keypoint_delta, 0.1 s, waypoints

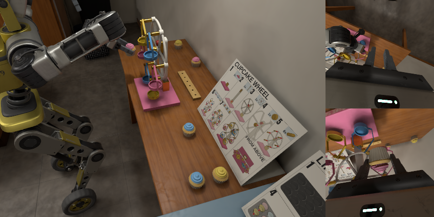R -169 559 1011, 76 61 21, -26 0 96, 58. L -411 396 1106, 30 94 -16, -32 26 91, 24. Base. Camera 768, 0 70 72, 100 0 0

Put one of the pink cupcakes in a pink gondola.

R547498512498500505501500496 L499500499501500503502500503 B500500500
